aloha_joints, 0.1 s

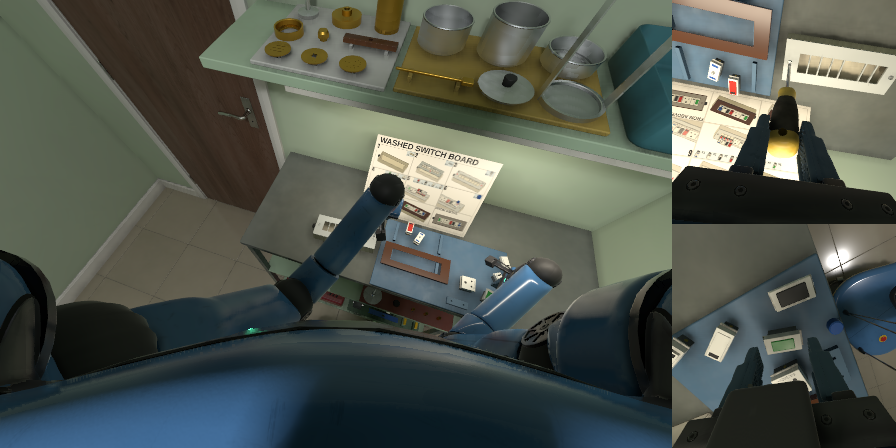R joints 53 1 94 0 -95 72, 296 -505 912, 0 0 -100, -82 57 0, 52. L joints -43 22 94 -7 -98 23, 494 -128 1077, 30 -11 -95, 30 95 -1, 32. Torso joints 845. Base. Camera 94 1 1752, 47 1 -88, 2 -100 0
[-0.745, 0.379, 1.635, -0.130, -1.709, 0.404, 0.34, 0.927, 0.011, 1.641, -0.005, -1.653, 1.248, 0.55, 0.845, 0.000, 0.000, 0.000]

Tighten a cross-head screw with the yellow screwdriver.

[-0.747, 0.372, 1.622, -0.129, -1.691, 0.409, 0.00, 0.927, 0.012, 1.640, -0.005, -1.653, 1.248, 0.55, 0.845, 0.000, 0.000, 0.000]
